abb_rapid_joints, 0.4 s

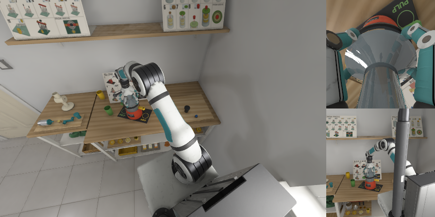R joints -10 46 75 0 58 47, 701 112 961, 0 0 -100, 79 -61 1, 117, tips 0 -68 147, 65 -23 147, 41 53 147, -38 53 147, -62 -21 147. Torso joints 707. Base. Camera 11 154 1647, 55 -28 -78, -45 -89 0
MoveAbsJ [-9.9,46.1,75.2,-0.2,58.4,47.5], vmax, fine, tool0;
g_MoveTo 117.3;
Set_thumb [0.0,-67.6,147.2];
Set_index [65.1,-22.9,146.9];
Set_middle [41.1,53.1,147.1];
Set_ring [-37.8,53.2,147.4];
Set_little [-62.1,-21.4,147.3];
Set_torso [707.1];
Set_base [0.0,0.0,0.0];

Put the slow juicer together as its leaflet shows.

MoveAbsJ [-9.9,46.1,75.4,-0.3,58.1,48.5], vmax, fine, tool0;
g_MoveTo 119.7;
Set_thumb [0.0,-68.7,147.2];
Set_index [65.7,-22.9,147.4];
Set_middle [41.2,53.8,147.6];
Set_ring [-38.5,53.4,147.9];
Set_little [-62.9,-21.4,147.8];
